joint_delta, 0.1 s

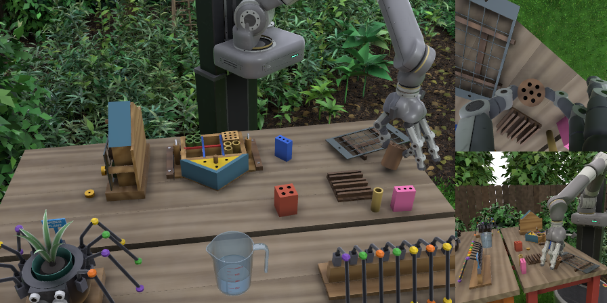R joints -33 50 -43 96 25 61 -44, 640 25 80, 0 1 -100, 100 1 0, 44, tips 0 -35 176, 30 107 171, 0 32 178, -30 98 175. Torso joints 764. Base. Camera 1219 -1091 863, -64 53 -56, 65 76 -4

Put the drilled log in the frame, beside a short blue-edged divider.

R496485493502484512500485t500513496i500496502m500479494r500497501 B500500500
